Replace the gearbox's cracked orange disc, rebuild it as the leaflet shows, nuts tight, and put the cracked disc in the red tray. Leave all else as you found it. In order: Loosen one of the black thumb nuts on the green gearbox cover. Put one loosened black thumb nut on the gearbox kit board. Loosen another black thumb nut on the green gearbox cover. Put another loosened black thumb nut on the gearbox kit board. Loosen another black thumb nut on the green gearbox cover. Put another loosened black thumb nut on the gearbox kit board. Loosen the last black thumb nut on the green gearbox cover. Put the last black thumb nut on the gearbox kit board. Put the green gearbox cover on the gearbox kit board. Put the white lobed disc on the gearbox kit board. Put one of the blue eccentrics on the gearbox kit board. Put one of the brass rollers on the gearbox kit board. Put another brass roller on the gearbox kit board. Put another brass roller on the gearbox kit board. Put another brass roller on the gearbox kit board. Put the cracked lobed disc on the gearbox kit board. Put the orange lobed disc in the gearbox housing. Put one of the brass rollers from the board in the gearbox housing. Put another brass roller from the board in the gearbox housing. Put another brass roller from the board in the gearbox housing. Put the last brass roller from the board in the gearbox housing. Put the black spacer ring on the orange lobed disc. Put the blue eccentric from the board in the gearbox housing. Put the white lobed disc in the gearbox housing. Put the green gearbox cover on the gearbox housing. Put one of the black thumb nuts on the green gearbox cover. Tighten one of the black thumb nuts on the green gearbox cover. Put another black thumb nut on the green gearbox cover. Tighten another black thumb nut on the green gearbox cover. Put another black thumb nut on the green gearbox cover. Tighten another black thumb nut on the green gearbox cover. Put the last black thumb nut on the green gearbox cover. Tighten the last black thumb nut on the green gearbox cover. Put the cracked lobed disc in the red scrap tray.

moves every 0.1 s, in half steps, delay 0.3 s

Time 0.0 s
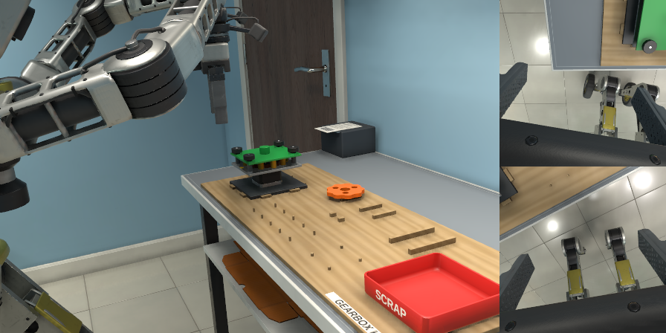C516 R485542476500600500514500401110e468517412 L477534566500600500514500401110e406490574

hold
E490500
E465500
E433500
E411499
E408499
E429499
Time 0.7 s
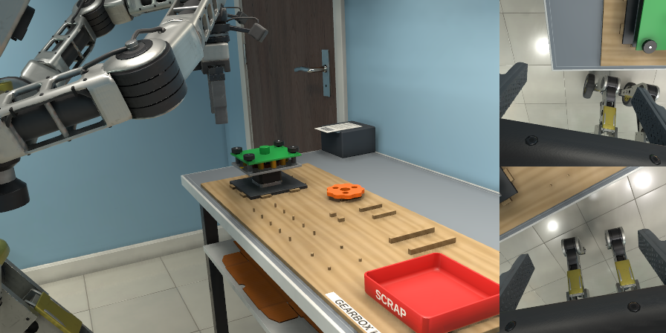C516 R485542476500600500514500401110e468517412 L477534566500600500514500401110e406490574

hold
hold
hold
hold
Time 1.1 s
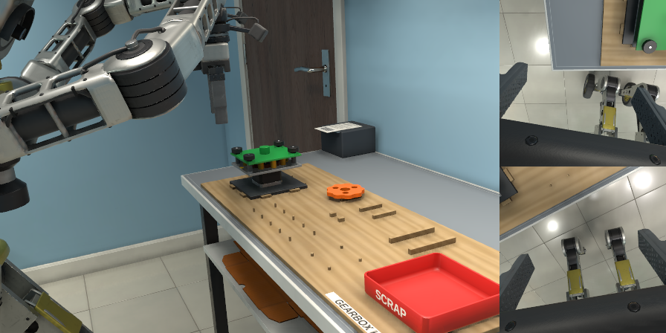C516 R485542476500600500514500401110e468517412 L477534566500600500514500401110e406490574

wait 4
L498498504
L493496509
L489494515500500498500
L486492521
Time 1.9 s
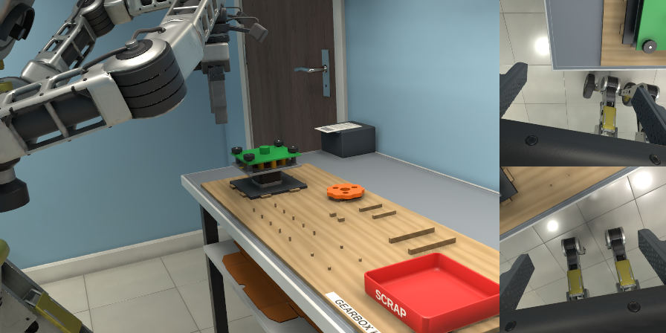C516 R485542476500600500514500401110e468517412 L477534566500600500514500401110e406490574

L481490526498500496500e473496508
L475488532498500496500e467496509
L469486535498502496500e463500513
L466488539498502496500e460504514
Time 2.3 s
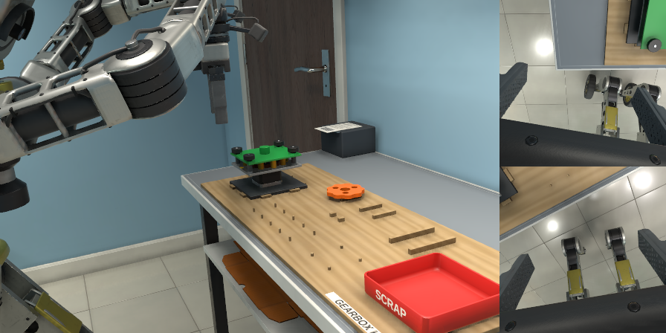C516 R485542476500600500514500401110e468517412 L474533571502600500514499401110e402490576

L462490541497502494500e456506516
L458492542495504493500e452512518
L456496542495504493500e452514518
L454500540495506493500e450520519
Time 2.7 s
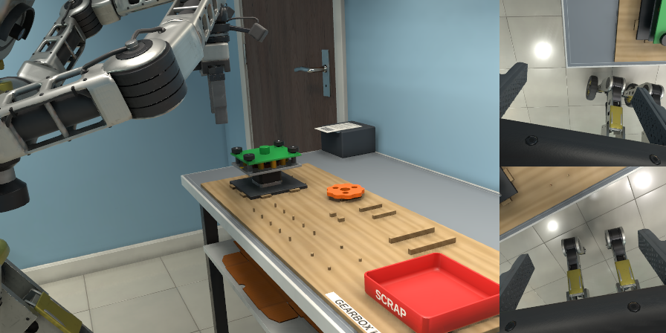C516 R485542476500600500514500401110e468517412 L467530579506600498513497401110e393491579

L452506536493508493500e450526519
L453512534491510493500e450532519
L453518530489512493500e452538520
L458522522487516491500e454542520
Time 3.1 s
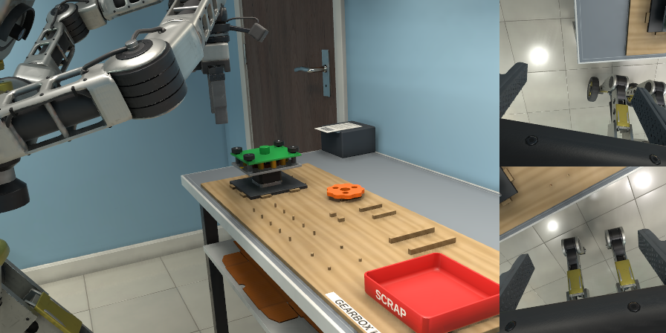C516 R485542476500600500514500401110e468517412 L458530587511599493509493401110e382495583

L462528515487520489500e460548518
L471534505485522489500e468556519
L478538496485526489500e476560518
L487540489485530487500e484560517
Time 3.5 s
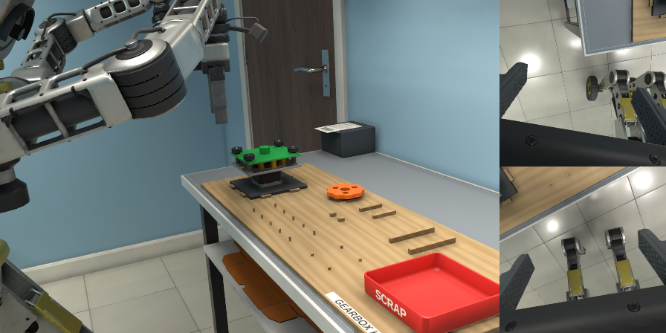C516 R485542476500600500514500401110e468517412 L448535593517597482495482402110e372505588

L496538478485532485500e495562516
L505538468487536485500e505564515
L514536459487540485500e513560511
L521532452490542483500e523554512
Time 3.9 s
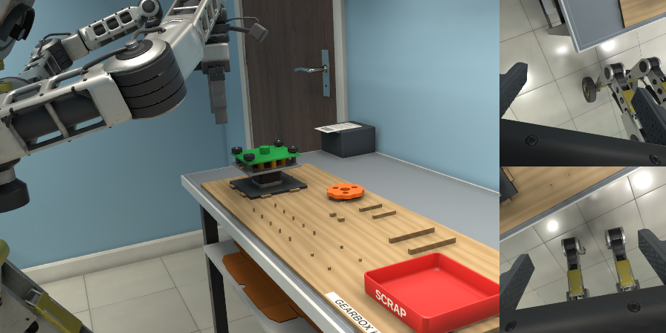C516 R485542476500600500514500401110e468517412 L445542591521593469476474407110e368518591

L525528448492540483500
L531524445493538485500e539550508
Re500498502 L536524443497536490500e550544505
L538522441499532492500e552530503
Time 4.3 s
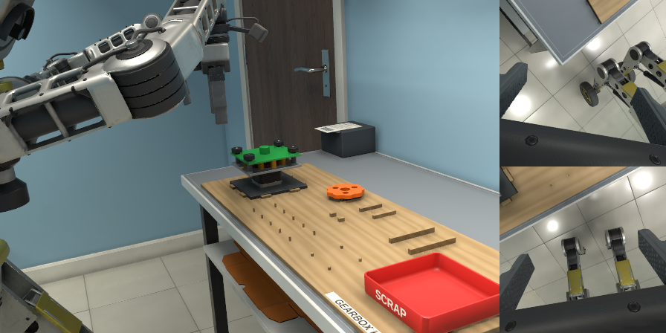C516 R485542476500600500514500401110e468517412 L449550581520586454443472423110e373530593

L538520439503530494500e554516501
L536518441504528496500e557512497
L533516445508524499500e553500497
L533514447510522499500e551494495
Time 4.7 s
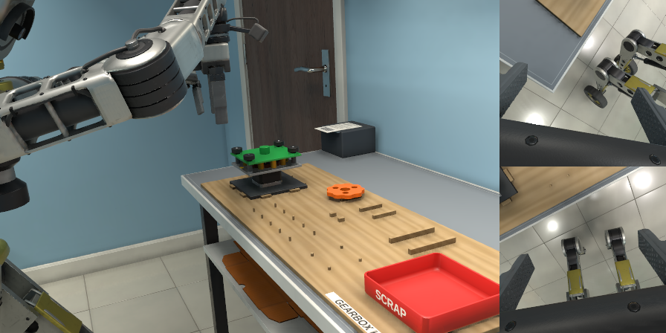C516 R485542476500600500514500401110e468517412 L457555568513585448424475440110e383537594

L531508451514520499500e553488493
L526508454516520500500e547484492
Re500498500 L522504458516520500500e545476490
Re500500500 L520502464518518500500e541472490
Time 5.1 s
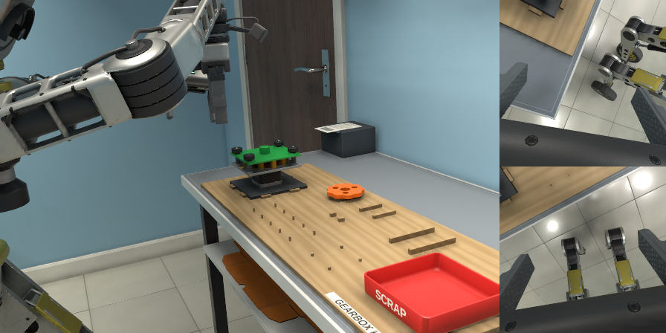C516 R485542476500600500514500401110e468517412 L464558557505589454415480452110e395536592

L519500468520516498500e537468487
L517498473520516498500e533466487
L514496479520514498500e529464487
L511494485520512498500e525462486
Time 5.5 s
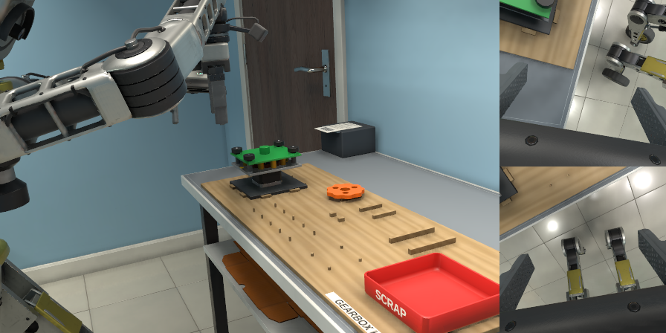C516 R485542476500600500514500401110e468516412 L468558549500594466409486462110e404531590

L509494489520510498500e519464488
L509494493518508498500e517468488
L506494497518506498500e515470487
L506494499516506500500e511470489
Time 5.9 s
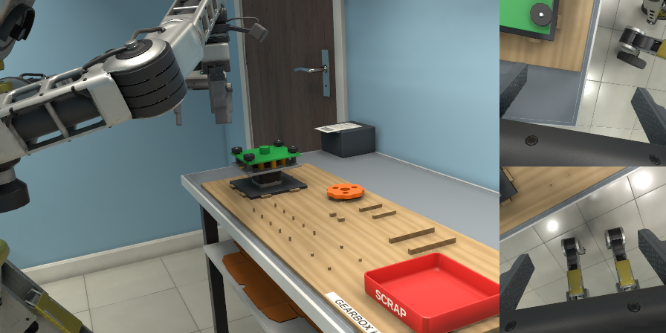C516 R485542476500600500514500401110e468516412 L470557545499598479405492468110e409523587

L504494500514506499500
L504494502512504499500e505478492
L502496502510502499500
L502494500508502499500e503484494
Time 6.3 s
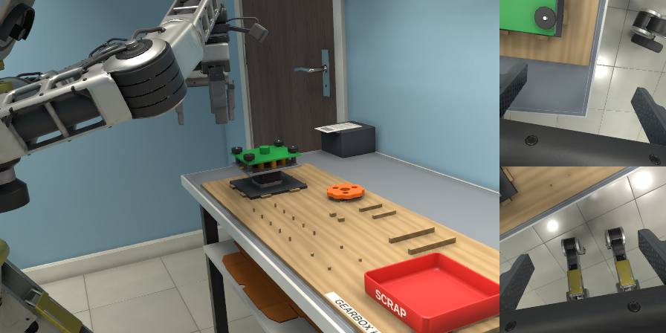C516 R485542476500600500514500401110e468516412 L472556544499600492404497472110e412517585

L502496502506502499500
hold
L500500500502500500500
hold
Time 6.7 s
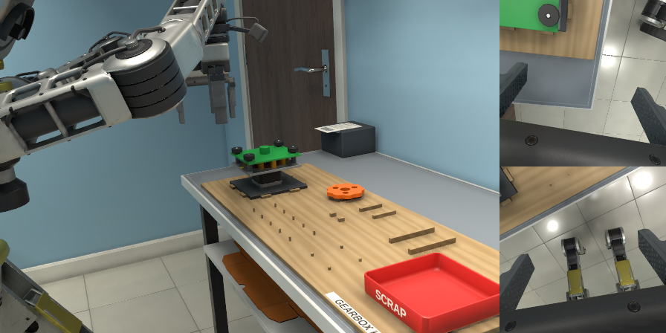C516 R485542476500600500514500401110e468516412 L472555545500600499403499474110e413514583

hold
hold
B504500499
B515500496
